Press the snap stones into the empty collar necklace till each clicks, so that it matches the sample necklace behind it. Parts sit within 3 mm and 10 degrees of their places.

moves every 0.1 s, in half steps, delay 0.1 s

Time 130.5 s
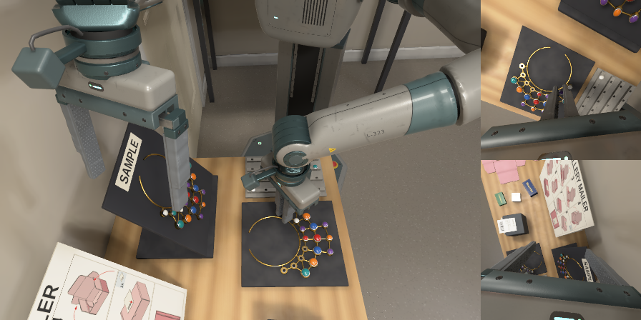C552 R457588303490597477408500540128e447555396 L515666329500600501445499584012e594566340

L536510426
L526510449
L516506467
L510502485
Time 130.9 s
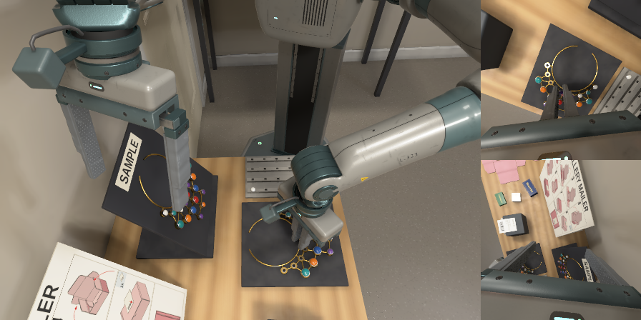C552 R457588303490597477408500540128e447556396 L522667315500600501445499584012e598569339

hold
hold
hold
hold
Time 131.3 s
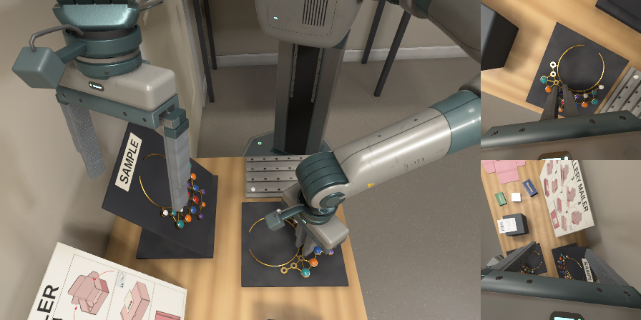C552 R457588303490597477408500540128e447556396 L523668313500600500445500584012e599569339

hold
L497496503
hold
hold
L497498503
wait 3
L500506503
L500516503
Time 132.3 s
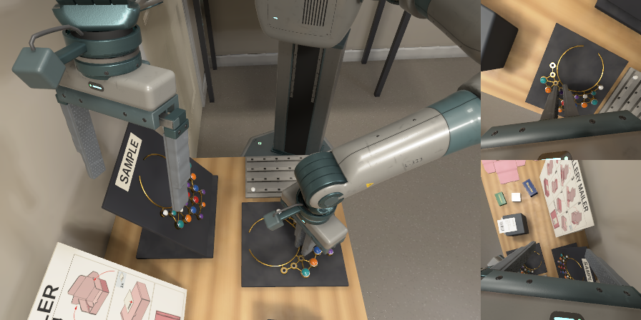C552 R457588303490597477408500540128e447556396 L523668313500600500445500584012e598569339

L500522503
L499520502
L499512502
hold
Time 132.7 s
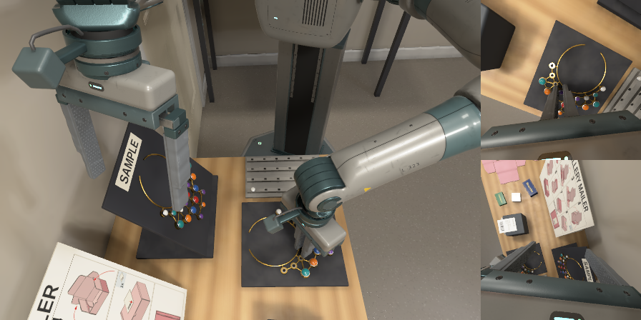C552 R457588303490597477408500540128e447556396 L523671313500600500445500584012e598572339

hold
hold
L500510503
L500518503
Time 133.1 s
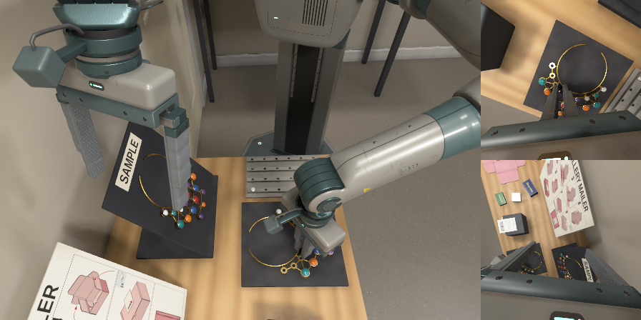C552 R457588303490597477408500540128e447556396 L523672313500600500445500584012e598572339

hold
hold
L499508502500500500500
L499500502
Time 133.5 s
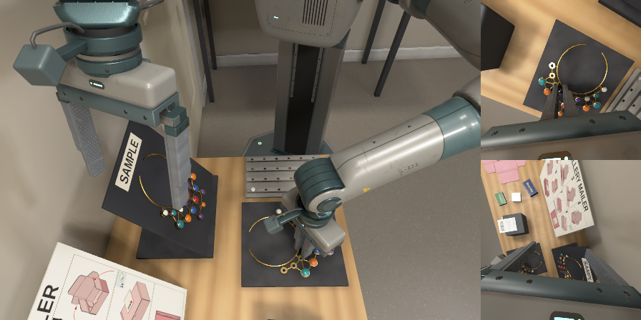C552 R457588303490597477408500540128e448556396 L523672313500600500445500584012e598572339

L499498502
hold
hold
hold
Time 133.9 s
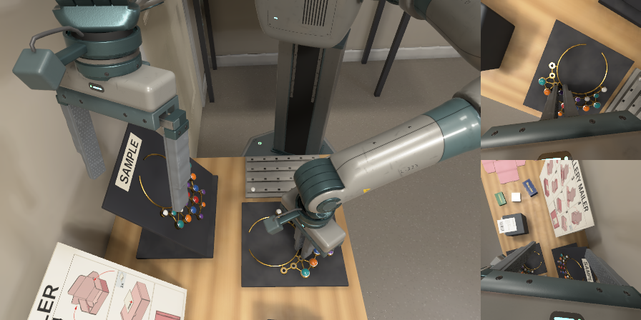C552 R457588303490597477408500540128e448556396 L523672313500600500445500584012e598572339

L499494504
L497490503
hold
L500490503
hold
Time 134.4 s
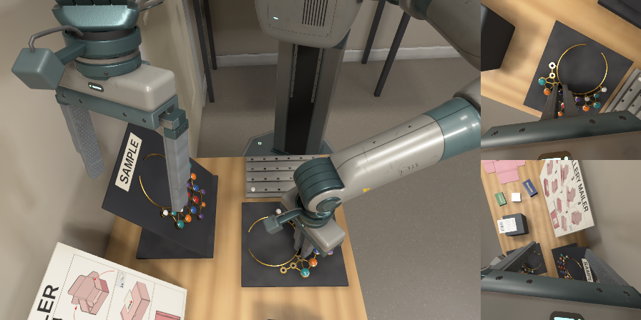C552 R457588303490597477408500540128e447556396 L523671313500600500445500584012e598572339

hold
hold
L499502502
L499506502
